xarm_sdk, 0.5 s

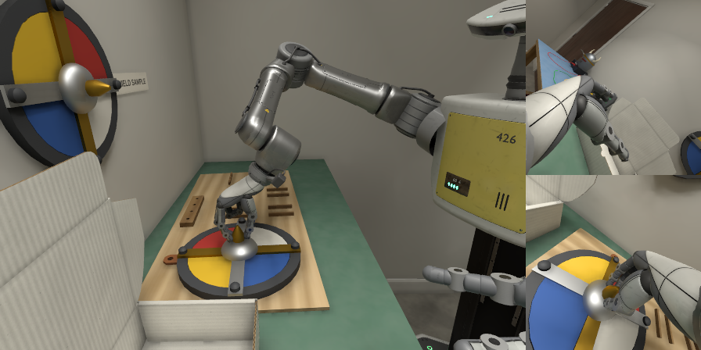R 640 -171 79, 0 0 -100, 95 -32 -1, 22, tips 15 30 135, 26 68 136, 7 68 135, -11 45 62. L 538 297 249, 81 -59 2, -58 -81 -9, 104, tips 9 10 133, 25 -112 135, 6 -113 135, -11 -113 131. Base. Camera 747 447 452, -26 -90 -34, -96 29 -4
right.set_servo_cartesian([640.5, -170.9, 78.8, -179.7, -0.1, 71.1])
right.set_gripper_position(179)
right.move_thumb(15.1, 30.0, 134.7)
right.move_index(26.3, 68.0, 135.9)
right.move_middle(6.6, 68.1, 135.3)
right.move_ring(-11.4, 45.3, 62.1)
left.set_servo_cartesian([537.7, 297.1, 249.4, -75.1, -84.7, -140.8])
left.set_gripper_position(850)
left.move_thumb(8.8, 9.9, 133.1)
left.move_index(24.9, -112.5, 134.8)
left.move_middle(6.5, -112.5, 135.3)
left.move_ring(-11.4, -113.2, 131.3)
base.move(0.0, 0.0, 0.0)

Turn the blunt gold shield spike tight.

right.set_servo_cartesian([640.5, -170.1, 79.1, -180.3, 0.0, 7.3])
right.set_gripper_position(59)
right.move_thumb(16.1, 39.1, 132.7)
right.move_index(25.2, 63.9, 134.7)
right.move_middle(6.6, 66.1, 134.3)
right.move_ring(-11.5, 45.4, 62.0)
left.set_servo_cartesian([538.0, 297.7, 249.2, -74.8, -84.6, -141.1])
